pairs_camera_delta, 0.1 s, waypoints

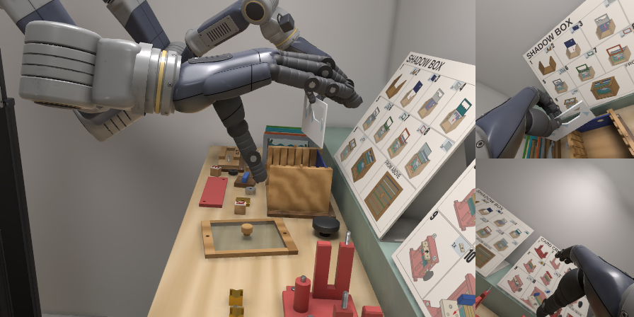R 64 -26 444, 68 67 31, 72 -68 -14, 96, tips 15 -12 123, 21 106 124, 4 106 125, -13 107 122, -28 104 102. L 175 -138 961, 7 94 33, -98 12 -14, 0, tips 15 -41 124, 23 -54 126, 6 -54 125, -10 -43 56, -22 -42 51. Base. Camera 406, 3 -95 -31

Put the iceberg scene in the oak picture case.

R: position x=+0 y=+0 z=+0 ring ring_x=+0 ring_y=+0 ring_z=+0 | L: position x=+1 y=+33 z=-22 rotation rx=-1.0 ry=+12.1 rz=+3.6 thumb thumb_x=+2 thumb_y=-13 thumb_z=-5 index index_x=-2 index_y=+6 index_z=-2 middle middle_x=-1 middle_y=+6 middle_z=-3 ring ring_x=+0 ring_y=+0 ring_z=+0 little little_x=+1 little_y=+1 little_z=+0 | base forward=+0 left=+0 turn_left=+0.0
